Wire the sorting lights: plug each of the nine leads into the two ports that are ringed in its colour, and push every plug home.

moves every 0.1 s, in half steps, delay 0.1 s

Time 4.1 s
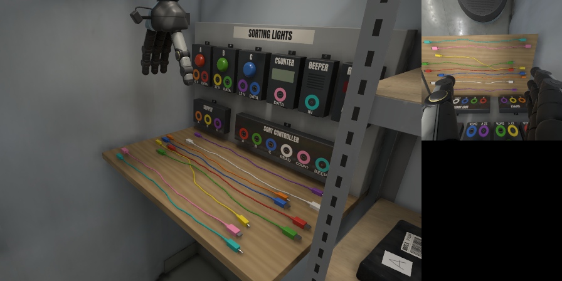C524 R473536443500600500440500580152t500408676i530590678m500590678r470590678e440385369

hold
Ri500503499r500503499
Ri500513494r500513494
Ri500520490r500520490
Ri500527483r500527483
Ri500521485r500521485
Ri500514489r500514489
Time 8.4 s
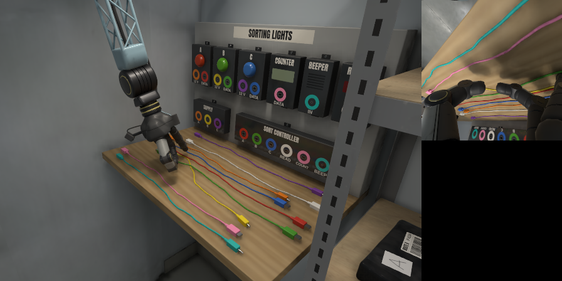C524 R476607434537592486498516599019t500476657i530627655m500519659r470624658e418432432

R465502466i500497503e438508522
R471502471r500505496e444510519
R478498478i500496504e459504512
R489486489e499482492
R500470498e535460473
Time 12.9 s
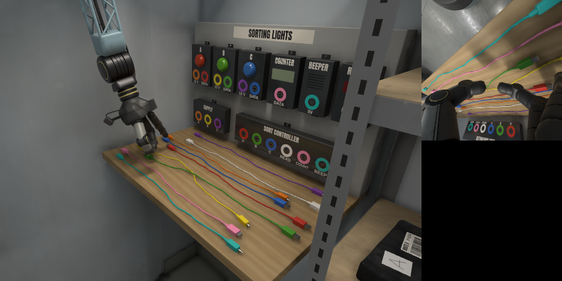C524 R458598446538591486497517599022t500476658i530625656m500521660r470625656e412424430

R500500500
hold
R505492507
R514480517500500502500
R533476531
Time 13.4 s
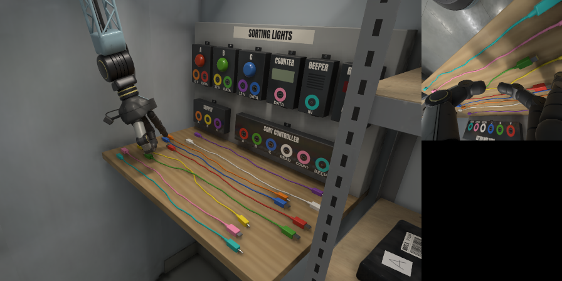C524 R458598447538591485497517599022t500476658i530625657m500521660r470625656e413424429

R556486546
R573500557
R576512564500500498500
R561520550e544544504
R535528532e525540510
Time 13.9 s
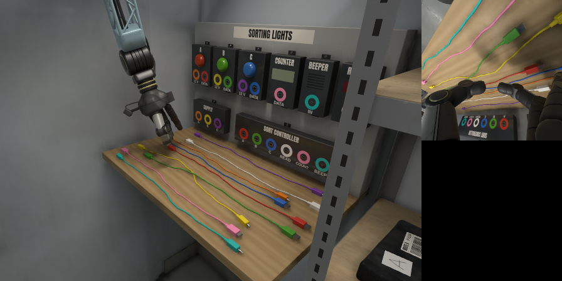C524 R472596459537592485497518598022t500476658i530625657m500521660r470625656e427427425

R515526513e509528511
Re497514508
hold
hold
R500500498
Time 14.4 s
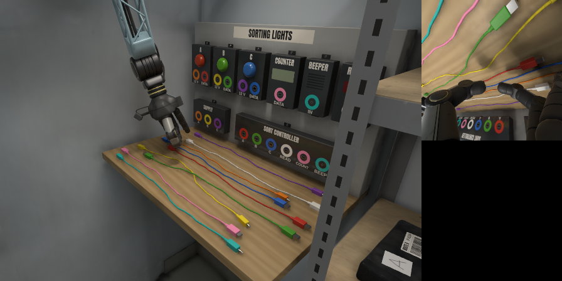C524 R477600463538591485497517598022t500476658i530625657m500521660r470625656e430433427

hold
hold
R504512502
R506526505
R504534504
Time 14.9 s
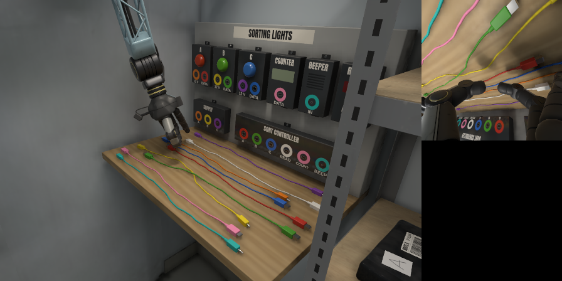C524 R477601463538591485497517598022t500476658i530625657m500521660r470625656e430434427

R498530500
R491516491500500498500
R483506484i500501499
R468504473
R459502464
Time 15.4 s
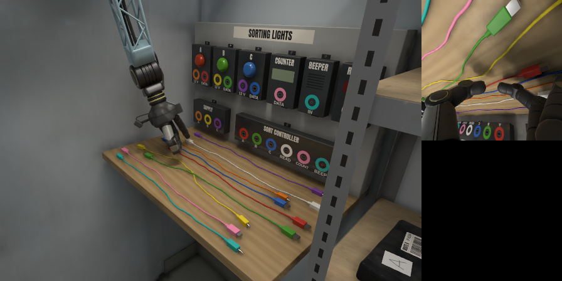C524 R476607462538591486498516599022t500476658i530627655m500521660r470625656e428438430

R460500462e471486507
R467498471i500497503e480488504
R485486487i500496503e494484495
R498472498e503476486
R504458502i500497502e508468481
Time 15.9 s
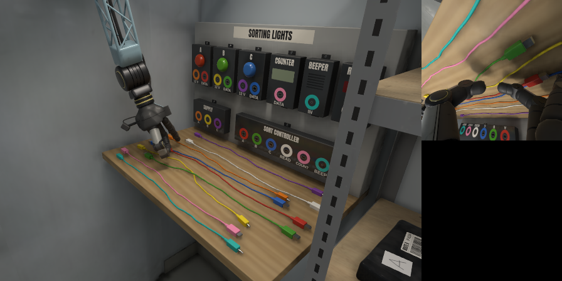C524 R468606455538591486498516599022t500476658i530626656m500521660r470625656e421434431

R504458500i500501500
R500472500
hold
hold
hold
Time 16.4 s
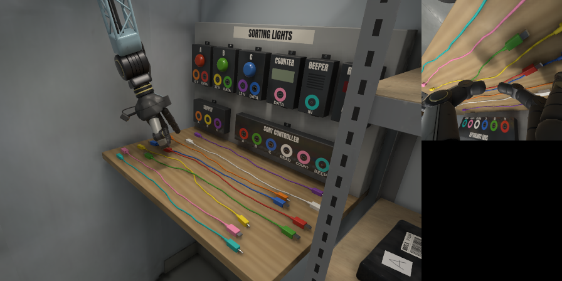C524 R468598455538591485497517598022t500476658i530625657m500521660r470625656e422428428

hold
R514488505
R529478511502500502500
R555478517
R575488517
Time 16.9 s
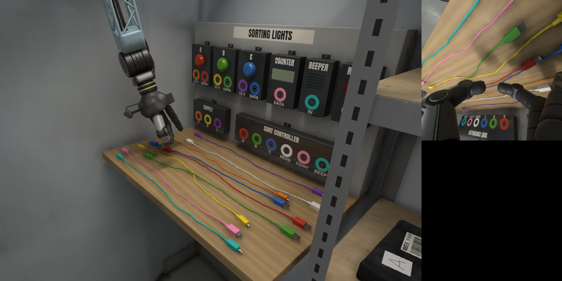C524 R472596457538591486497517599022t500476658i530625657m500521660r470625656e425427426

R589498519
R591504519
R591508517
R583514516500500498500
R559522512
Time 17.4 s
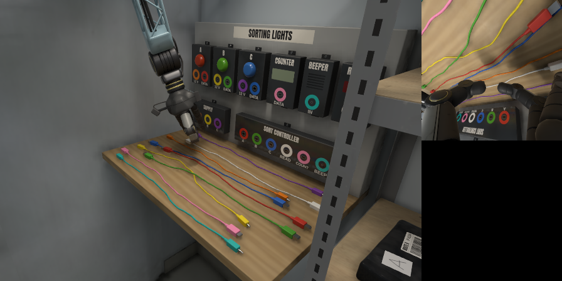C524 R494596462537592485498517599022t500476658i530625657m500521660r470625656e439432421

R531526507
R512516503500498500500
hold
hold
R498500498
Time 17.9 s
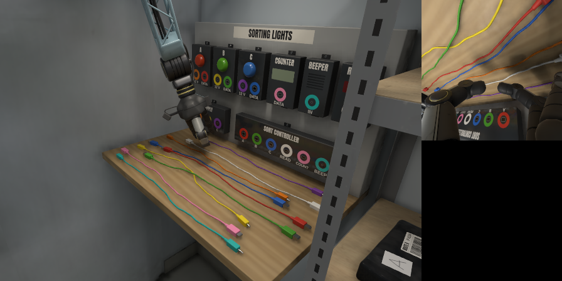C524 R500600463538591485497518598022t500476658i530625657m500521660r470625656e444438421

hold
hold
R500500500
R498508500
R498522498500502500500e503518506
R498532498e505526509
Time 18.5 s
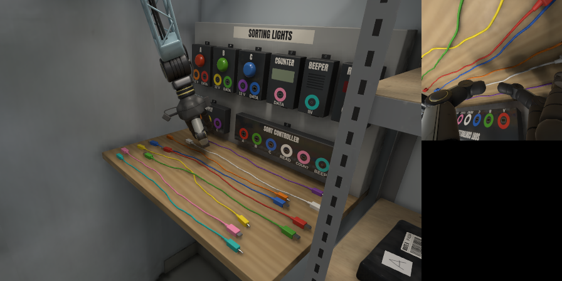C524 R500601463538591485497517598022t500476658i530625657m500521660r470625656e444438421

R498532498e503524508
R496522496e497514508
R489510489e491502507
R478504480i500500499e483490506
R465502470i500499500e475482508
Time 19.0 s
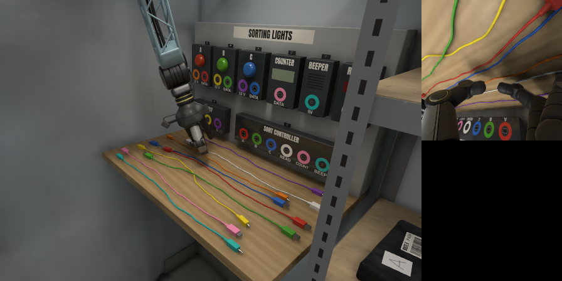C524 R499606461538591485498517599022t500476658i530626656m500521660r470625656e444442423

R463502466i500498502e473482509
R469500471i500498502e475486510
R480492482e484486502
R495478493i500497503e497480492
R502464502e504472484
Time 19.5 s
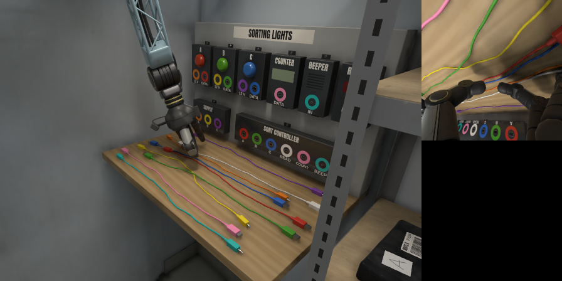C524 R491606455538591485498517599022t500476658i530625656m500521660r470625656e438438425

R504456502i500499501e504468482
R500466500e501474486
R500482500i500501499e501486492
Ri500501499e502498498
R502500500
